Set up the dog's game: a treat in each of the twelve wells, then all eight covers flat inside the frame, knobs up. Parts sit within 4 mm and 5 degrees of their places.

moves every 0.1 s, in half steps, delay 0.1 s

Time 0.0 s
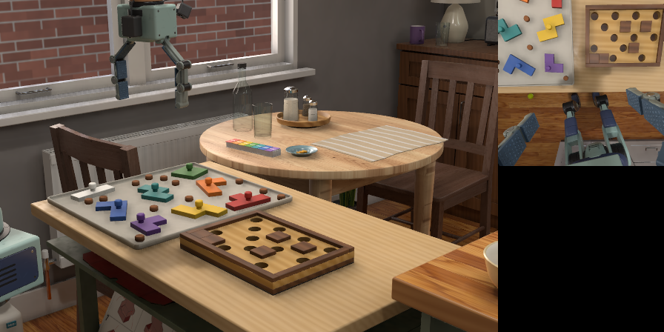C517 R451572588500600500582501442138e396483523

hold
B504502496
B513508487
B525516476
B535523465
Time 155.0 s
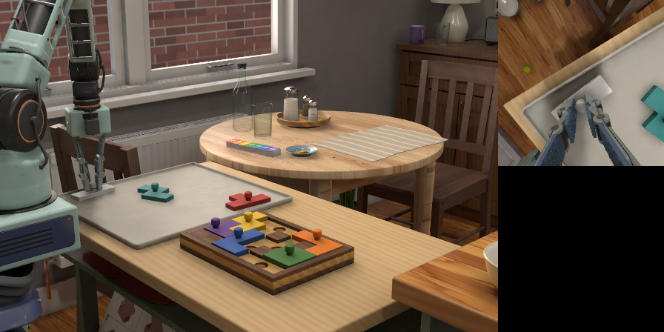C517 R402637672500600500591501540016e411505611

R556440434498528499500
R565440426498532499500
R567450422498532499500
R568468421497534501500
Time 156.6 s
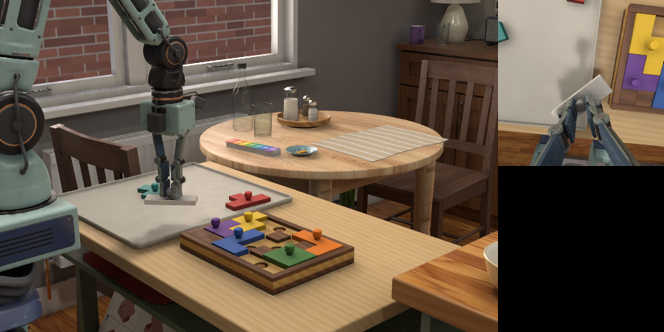C517 R458621607499600501586501449016e414486569

R567500422498534499500
R569500423498532499500
R567500422498532499500
R567500422498532499500
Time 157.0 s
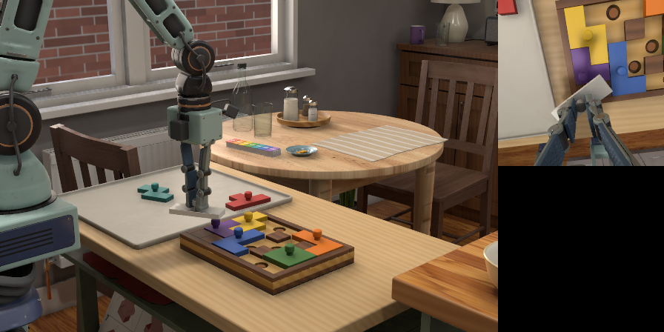C517 R473621590499600501571501430016e419486566

R567500422498532499500
R568500421498534499500
R567502422498534499500
R565506426498532499500
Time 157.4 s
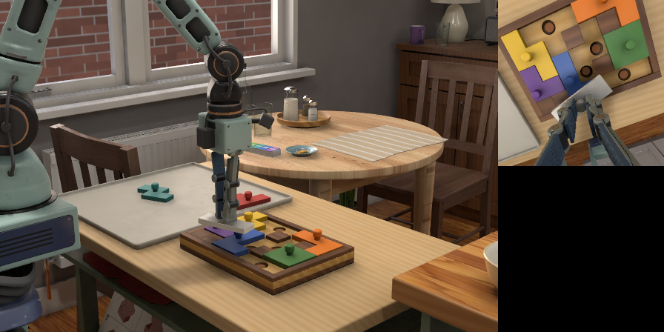C517 R486621575499600500554501416016e427489563

R561508428498530499500
R547512445498522499500
R531514465499514497500
R515510486
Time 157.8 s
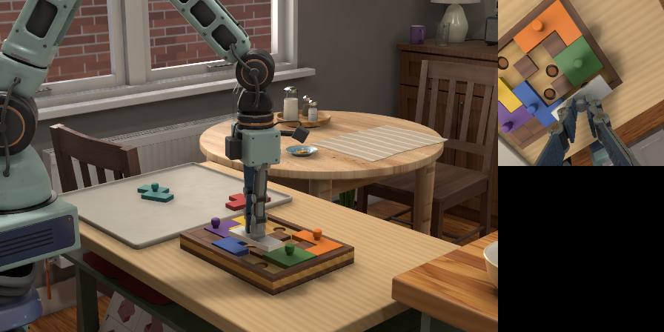C517 R501623558499600500532501405016e437493561

R503502495498502499500
hold
hold
R499514502
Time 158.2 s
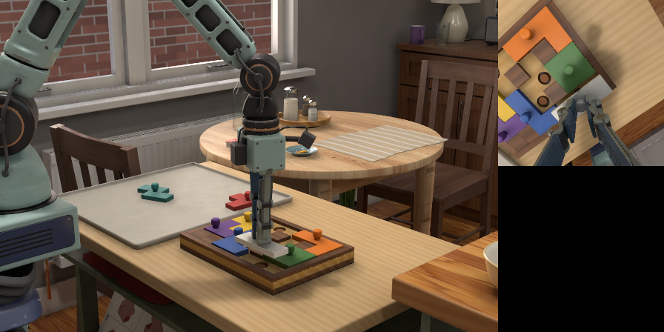C517 R503624556500600500529500404016e439494561

R499526502503500499500
R499528502
R499522502
R499520502
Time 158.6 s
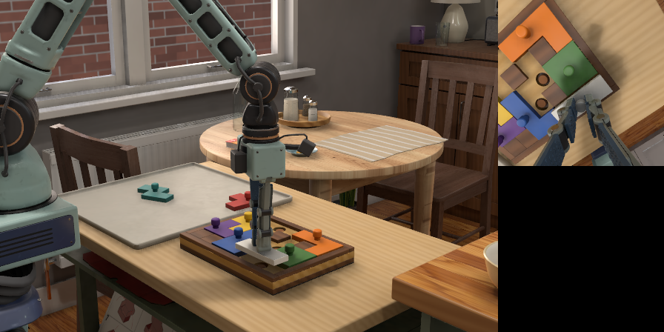C517 R503629556500600501529501404016e441496561

R500518500
R498514499
R500510500
R500506500
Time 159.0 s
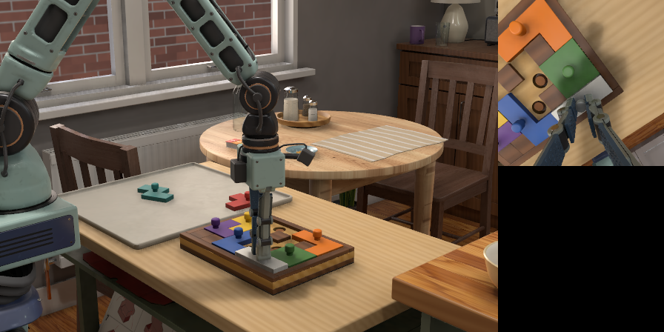C517 R502633556500600501529501404016e444497561

hold
hold
R500500500500500500510
R500500500500500500509
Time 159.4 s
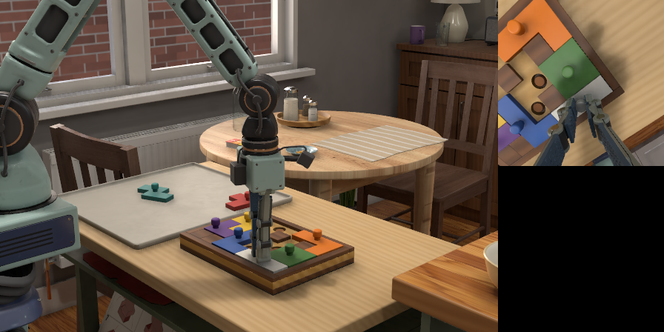C517 R502633556500600501529501404016e444498561

hold
hold
R500498500
R500486500
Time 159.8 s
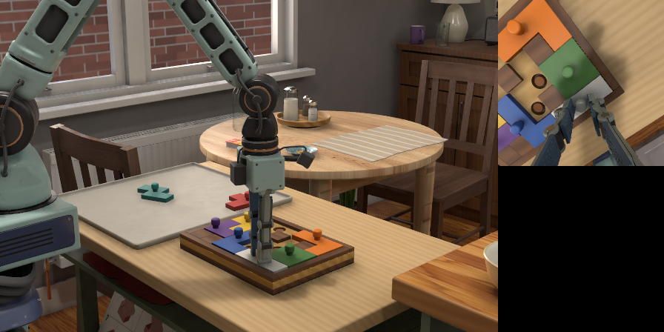C517 R502633556500600501529501404025e444498561

R500472500
R501462503
R500462514
R499476540
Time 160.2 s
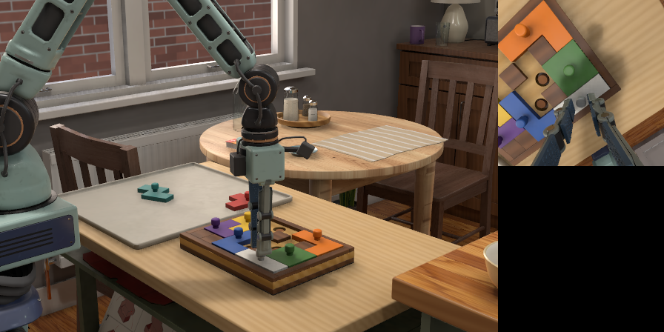C517 R502628556500600501529501404025e441495561

R496492567499502502500
R494500590499504502500
R494500602500504500507
R494500609500504500500
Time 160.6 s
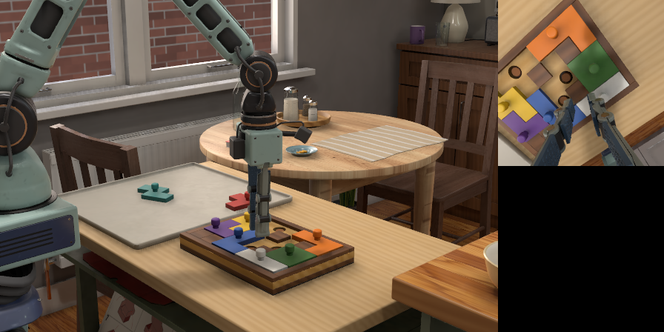C517 R502625569499600500527500404025e438494566

R494500609500504500500
R494502609500504500500
R495500608501504498500
R494500609503504499500
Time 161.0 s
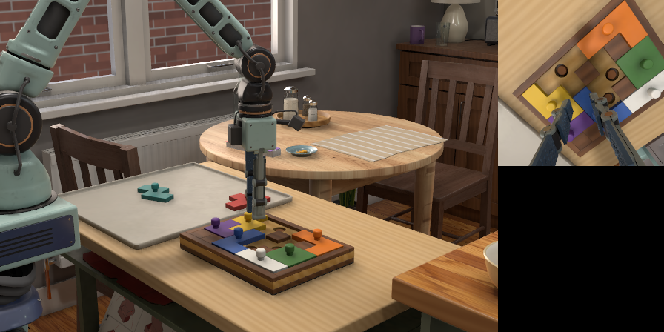C517 R500625593499600499524500403032e437496576

R494500609502504501500
R494502609500504500500
R492502608501504498500
R493502606501504498500
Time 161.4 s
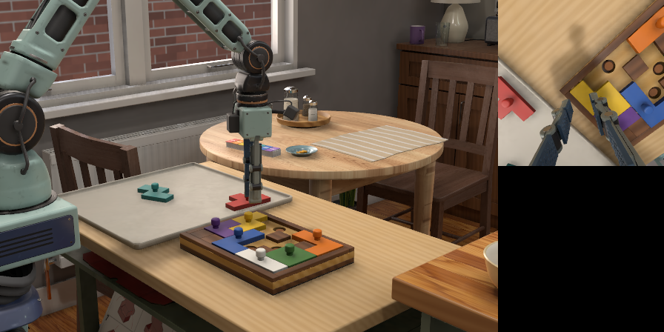C517 R499625617499600499521500402032e437500587

R495506608
R494520605502504501500
R493534599
R496534574501502498500
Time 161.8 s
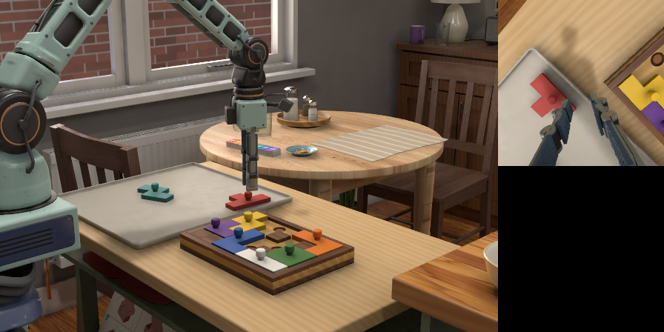C517 R497627641499600499518499402032e438508598

R499526548501502498500
R500512522
hold
hold
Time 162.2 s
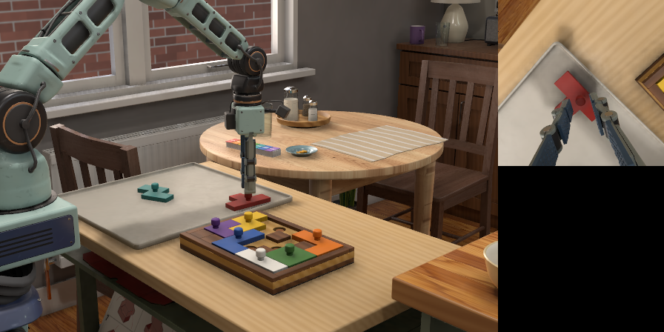C517 R496633652499600499517499401032e440515606

hold
hold
hold
R500512500
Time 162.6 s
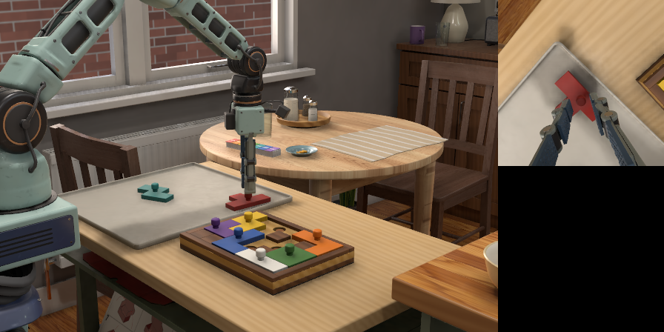C517 R496633652500600500517500401032e440515605

R500522500
R500526500
R500522500
R500514500
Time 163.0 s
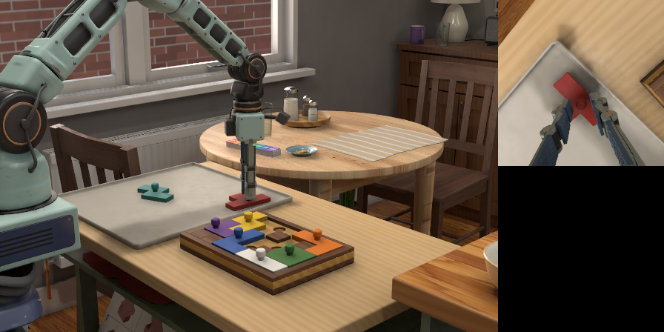C517 R496637652499600500517500401032e441516606

R500506500500500500481
R500502500
R500502500
hold
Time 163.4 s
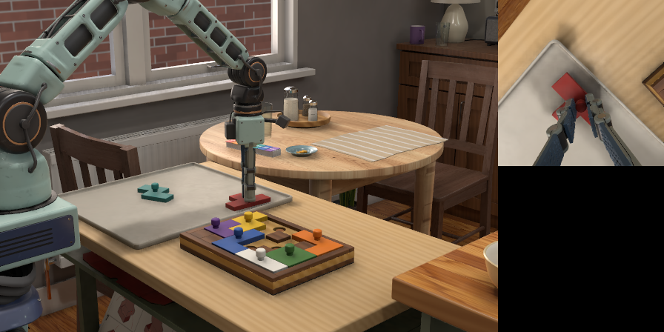C517 R496638652499600500517500401017e441517607

R499498497500498500500
R503488488500490500500
R508474477500480500495
R513452456500462500500
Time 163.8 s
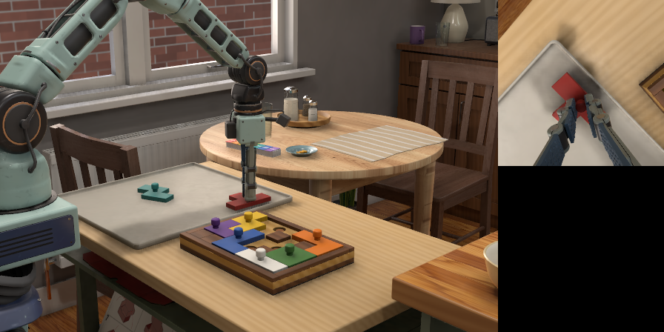C517 R497637650500600500522500403016e441516606

R517438439500446500500
R521436430502438501500
R523448426499436502500
R523468426499434502500
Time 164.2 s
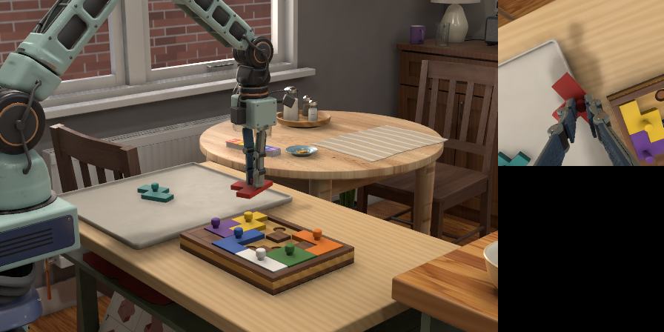C517 R501624637500600501559500419016e441507594

R522488428499436502500
R522498428499436502500
R522498428499434502500
R522500428500436500500
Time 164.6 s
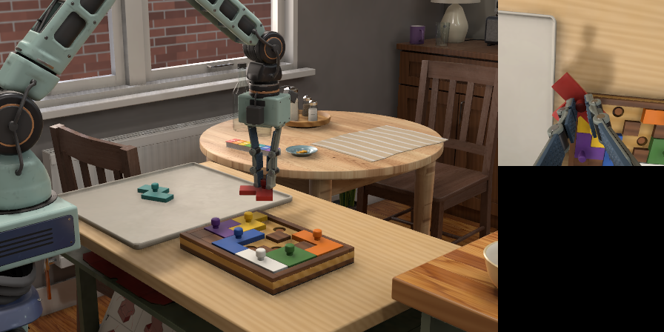C517 R506621621499600500590501457016e444503583

R522500428500436500500
R521504430497436501500
R519508436498442499500
R515514450500456500500
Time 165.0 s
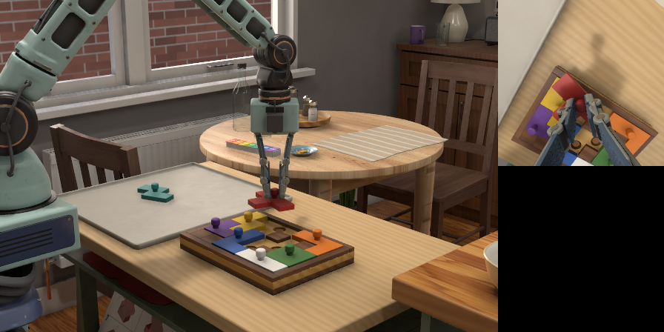C517 R511622606500600499600500503016e447502573

R510514468500472500500
R505510486500486500500
hold
hold
